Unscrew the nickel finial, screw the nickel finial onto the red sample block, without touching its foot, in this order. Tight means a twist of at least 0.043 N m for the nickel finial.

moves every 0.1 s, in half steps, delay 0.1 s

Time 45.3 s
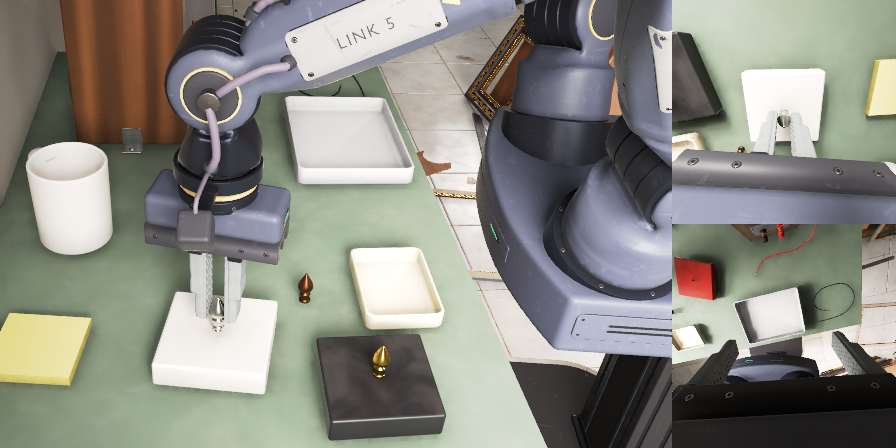C535 R500556489500600500499500600110e567511527 L484621376500600500400500503015e554524376

L504498501500374500500
L504498501501378498500
L504498501501374498500
L504498501500376500500
L504498501500376500500
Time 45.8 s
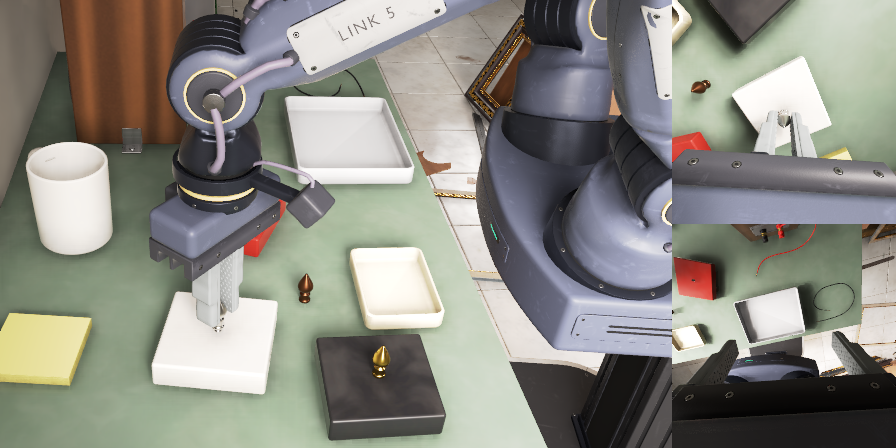C535 R500556489500600500499500600110e567511527 L484620376500600500454500411015e552522382

L504498501501378498500
L504498501501376498500
L504498501500374500500
L504498501500376500500
L504498501500372500500
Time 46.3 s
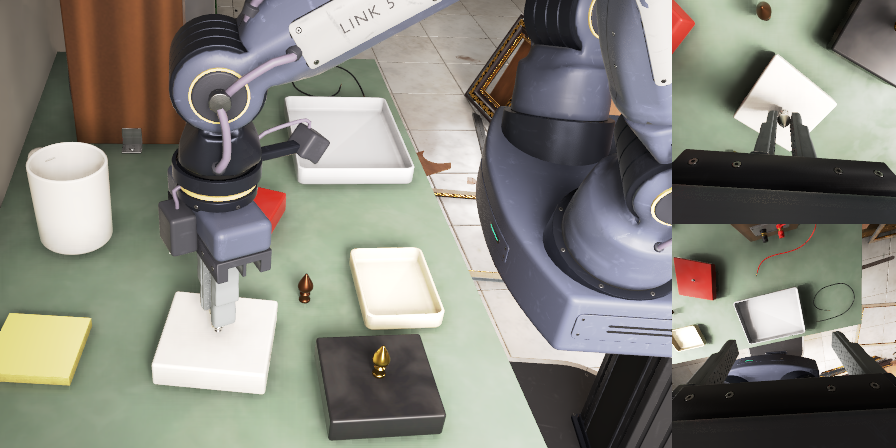C535 R500556489500600500499500600110e567511527 L484620376500600500559500419015e550521389

L504498501500376500500
L504498501500374500500e484498541
L504498501500374500500
L504498501500376500500
L504498501500378500500
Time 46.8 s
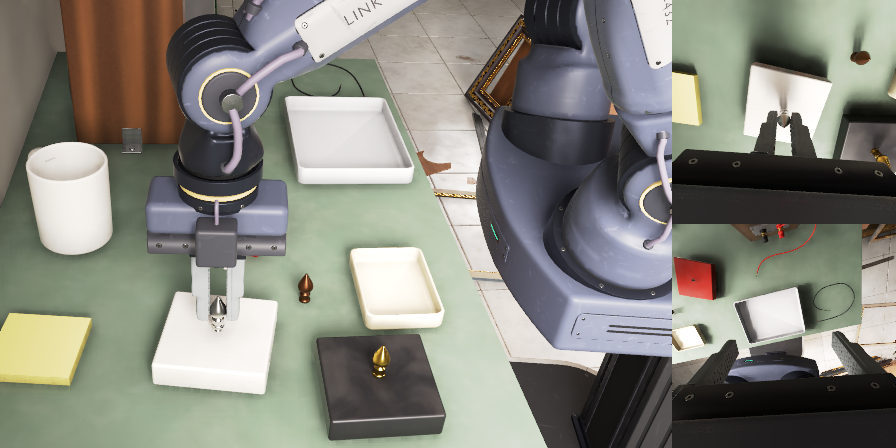C535 R500556489500600500499500600110e567510527 L484620376500600500598500520015e548520398

L504498501500374500500
L504498501500374500500
L504498501500374500500
L504496501500378500500
L504496501501384498511
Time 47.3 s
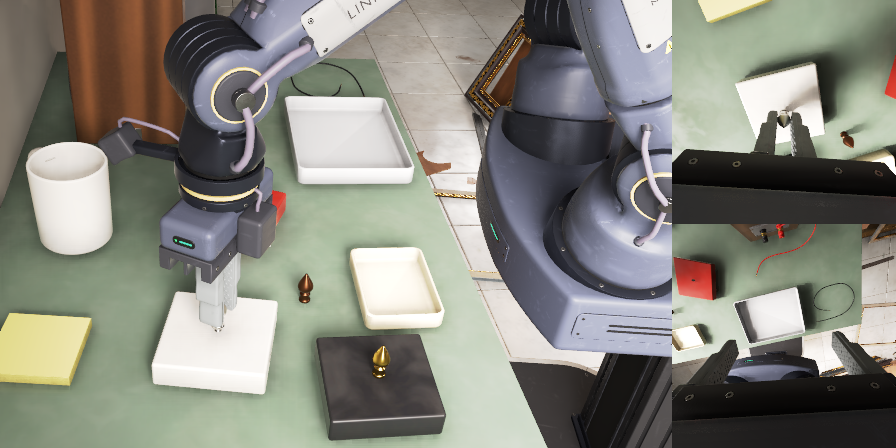C535 R500556489500600500499500600110e567510527 L484620376499600500525500597015e544521408

L504496501501424498500
L504496501498470499500
hold
L501498503500500500500
L500500500
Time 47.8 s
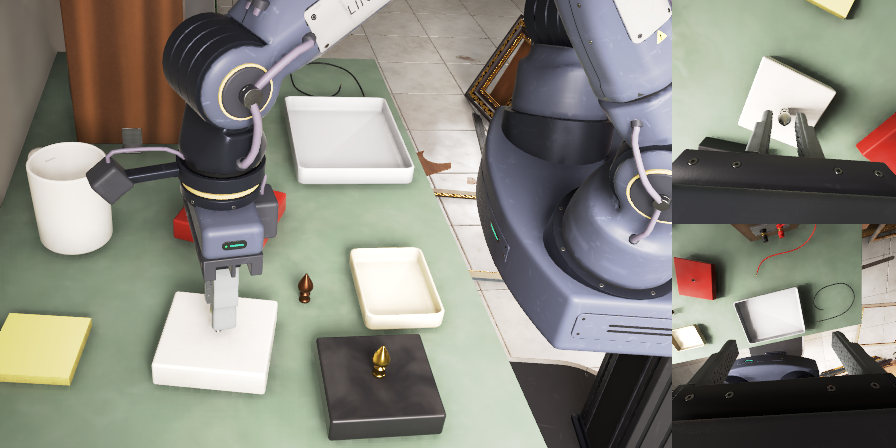C535 R500556489500600500499500600110e567510527 L485620376500600500469500595026e542523415

hold
hold
hold
L502498501500548500500
L502498501500596500500
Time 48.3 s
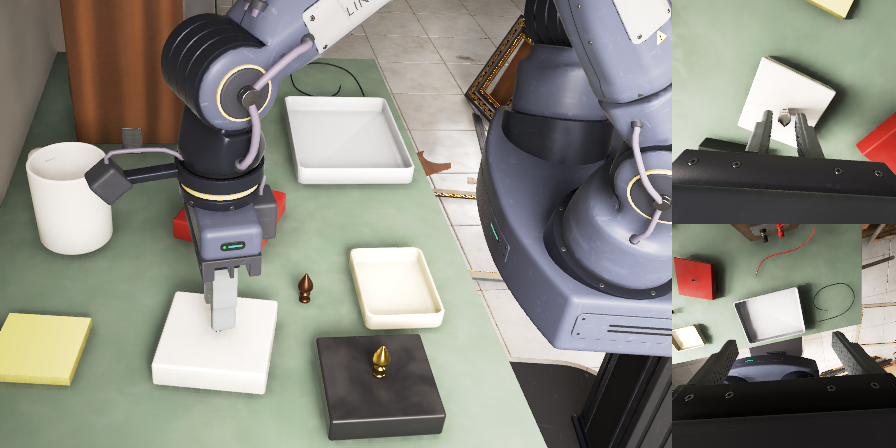C535 R500556489500600500499500600110e567510527 L485620376500600500473500596026e542523414

L500498500500618500500
L500498500500622500500
L502498501500620500500
L502498501500618500500
L502498501500620500500
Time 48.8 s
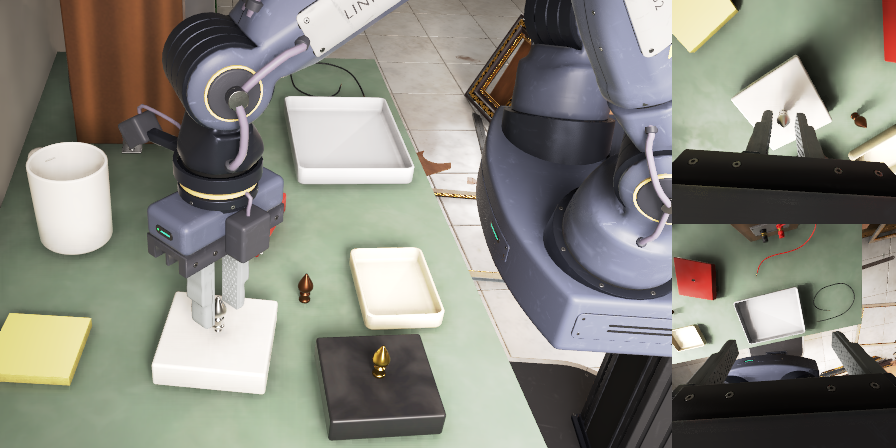C535 R500556489500600500499500600110e567510527 L485620377500600500571500570026e546520404

L502498501500620500500
L502498501500620500500
L502498501500618500500
L502498501500620500500
L502500501500618500500
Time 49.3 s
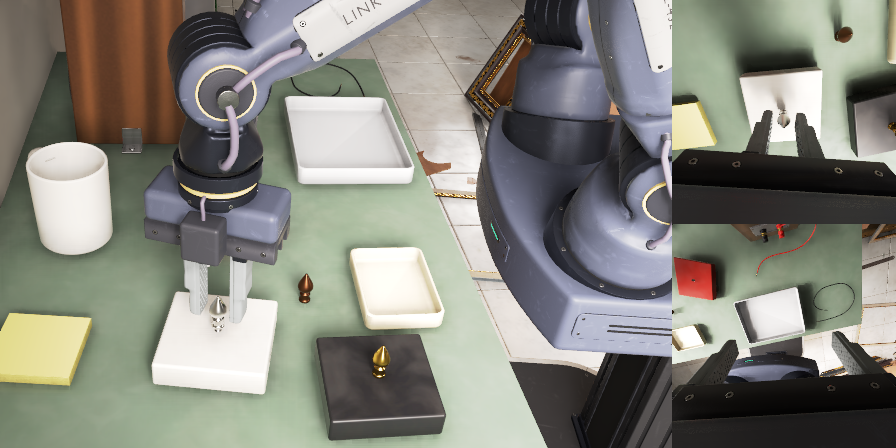C535 R500556489500600500499500600110e567510527 L484620376500600500595500468026e549520395

L502498501500620500500
L502498501500622500500
L502498501500620500500
L502498501500616500500
L502498501500620500500
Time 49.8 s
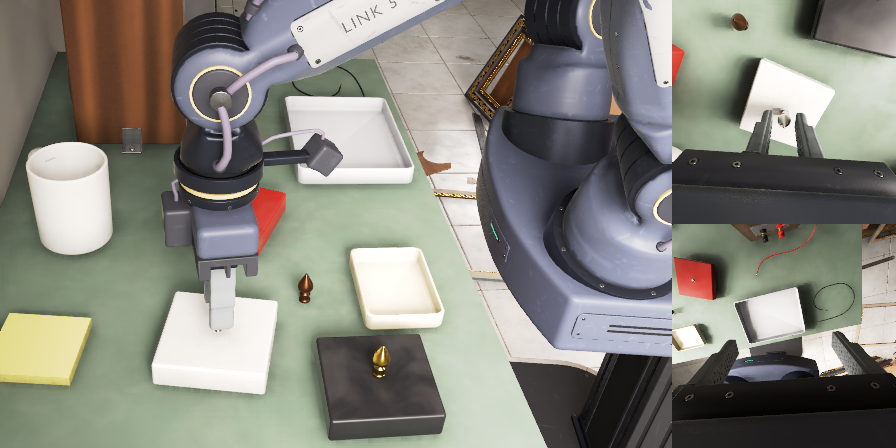C535 R500556489500600500499500600110e567510527 L484620376500600500516500401026e551521387

L502498501500622500500
L502500501500620500500
L502500501498620499500
L501498503498616499500
L501498503500618500500
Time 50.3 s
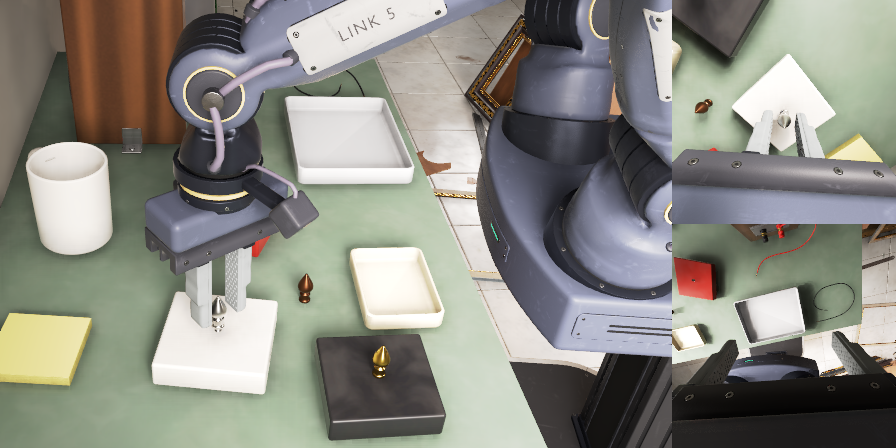C535 R500556489500600500499500600110e567510527 L484620377500600500419500441026e553523380

L502498501500620500500
L502498501500622500500
L502498501500618500500
L502498501500618500500
L502500501500620500500
